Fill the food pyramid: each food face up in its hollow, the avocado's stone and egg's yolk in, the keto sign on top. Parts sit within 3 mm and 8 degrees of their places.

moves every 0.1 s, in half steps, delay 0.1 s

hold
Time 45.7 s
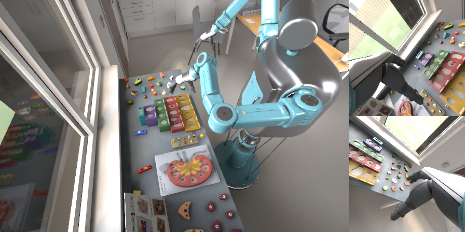C552 R545668528500600500400500506096t515488623i524605624m506606625e615567518 L503663419500600500600500494096t515512623i521394624m504394625e536629345

hold
Ri501500500
Ri502500500m501500500
Rm502500500
Rm502500500
hold
Ri501500500
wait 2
B500500502
B501500508
B501499515
B502498523
B503498531
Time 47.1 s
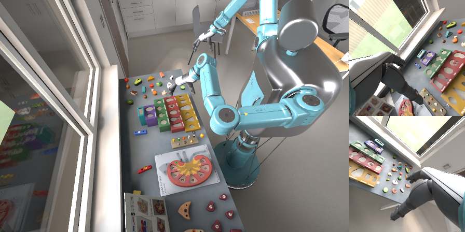C552 R539668525500600500400500502096t515488623i524605624m506606625e610567518 L502663414500600500600500498096t515512623i521394624m504394625e539629342

B504498538
B504497545
B504497551
B505497556
B506497561
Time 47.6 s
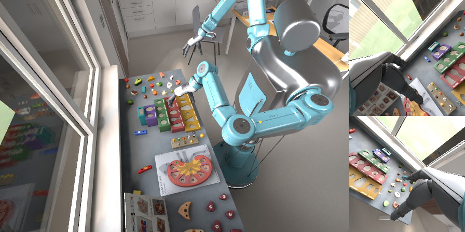C552 R518668509500600500401500484096t515488623i524605624m506606625e588567515 L501663393500600500599500516096t515512623i521394624m504394625e551629329

B506496567
B506496571
B507496574
B507496577
B507496579
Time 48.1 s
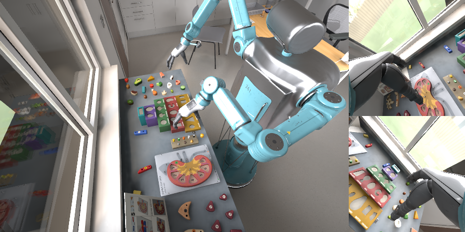C552 R491668477500600500410500457096t515488623i524605624m506606625e558567502 L508663361500600500590500543096t515512623i521394624m504394625e573629313

B508495580
B508495581
B507496581
B507496580
B507496578
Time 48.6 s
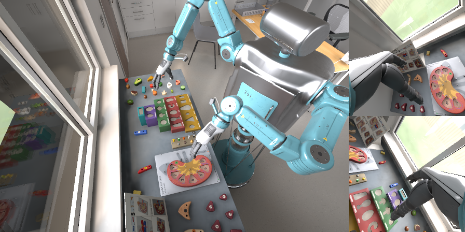C552 R474669435500600500427500431096t515488623i524605624m506606625e529567479 L525663329500600500572500569096t515512623i521394624m504394625e602629304

B507496576
B507496573
B506496569
B506496564
B506496560
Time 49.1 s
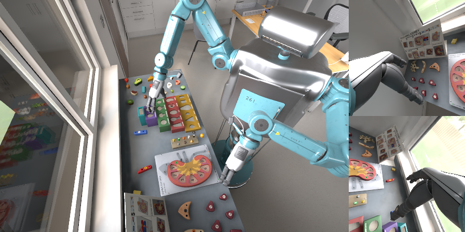C552 R469668394500600500449500414096t515488623i524605624m506606625e510567452 L548663307500600500551500586096t515512623i521394624m504394625e629629304

B505497555
B504497548
B504498541
B503498535
B502498528
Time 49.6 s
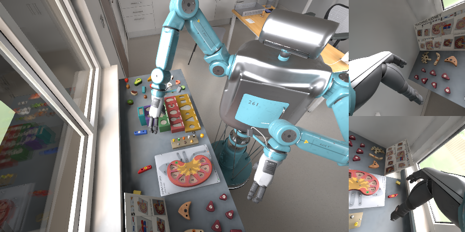C552 R473668368500600500465500406096t515488623i524605624m506606625e503567432 L566663296500600500535500594096t515512623i521394624m504394625e646629308

B502499521
B501499513
hold
hold
hold
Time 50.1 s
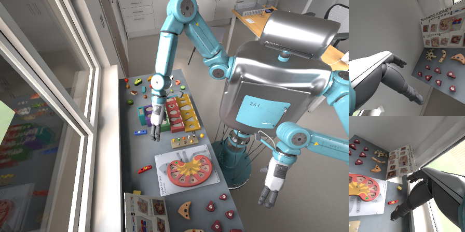C552 R474668362500600500469500405096t515488623i524605624m506606625e501567428 L570663295500600500530500595096t515512623i521394624m504394625e650629309

hold
hold
hold
R491498498499502502500
R478494495495504503500
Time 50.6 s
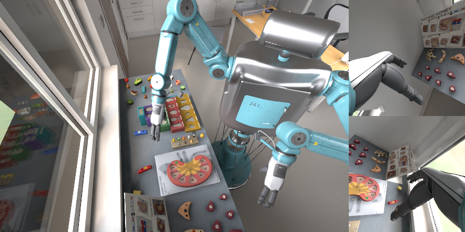C552 R474668362500600500469500405096t515488623i524605624m506606625e501567428 L570663295500600500530500595096t515512623i521394624m504394625e649629309

R464488494491506508500
R449484493487510510500
R438482492484512513500
R427484493484516513500e463554557
R418488494484518513500e456568559
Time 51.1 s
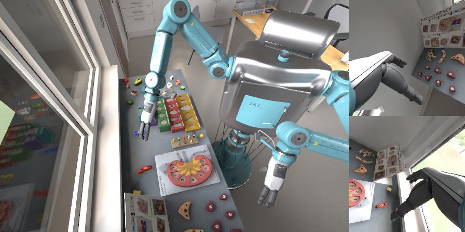C552 R459664360489599489460485409096t515488623i524605624m506606625e494576439 L570664295500600500530500595096t515512623i521394624m504394625e649629309

R418494494486520512500e454580555
R419500492487520510500e452592548
R426510490491520505500e453602537
R435520482494518501500e453610521
R451530472497516498500e455614502
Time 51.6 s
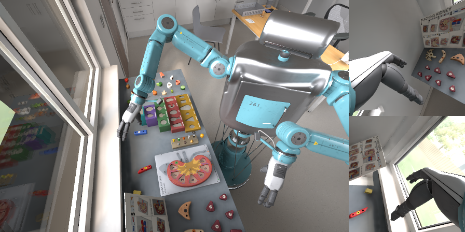C552 R438666357481596482446474420096t515488623i524605624m506606625e482600450 L570663295500600500530500595096t515512623i521394624m504394625e649629309

R468534457499510494500e460612483
R486534443505504491500e464606461
R505532433509496489500e468594444
R521524422510490487500
R536514416511486489500
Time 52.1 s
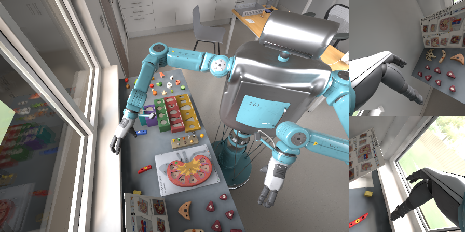C552 R436674341490599486443483419096t515488623i524605624m506606625e473627438 L570663295500600500530500595096t515512623i521394624m504394625e649629309

R547506415510482490500e489552414
R554494418511478493500e494530417
R557484425509476495500e499520418
R555482434509478495500e503512426
R549478444508480496500e505506435
